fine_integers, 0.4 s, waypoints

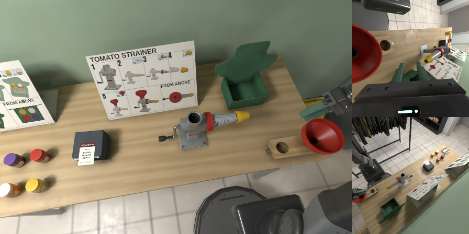R 407 -148 209, -3 71 -70, 9 70 71, 33. Base. Camera 188 325 844, 42 -4 -90, -17 -98 -3
40712,-14753,20903,-1036,-28379,-11860,3273,0,0,0

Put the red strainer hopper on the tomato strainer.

37677,-16027,20448,-604,-30061,-7429,2973,-1,-19,-3
